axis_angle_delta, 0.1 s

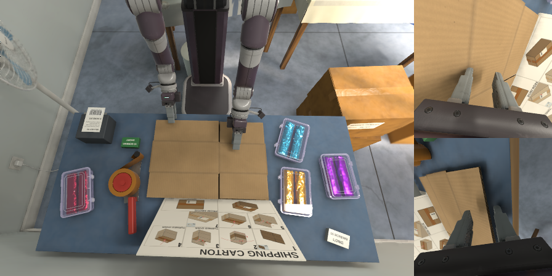R 486 -132 30, 67 4 -74, -74 0 -67, 40. L 606 145 39, 69 -6 -72, 72 0 69, 37. Base. Camera 867 47 825, -34 -3 -94, -2 100 -2

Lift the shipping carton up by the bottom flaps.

right position: 1.0 0.0 -0.1; rotation: 0.53 -0.85 0.02 0.3; gripper: 4.0
left position: -0.5 0.0 -0.9; rotation: 0.05 1.00 -0.07 1.1; gripper: 4.0
base: 0.0 0.0 0.0
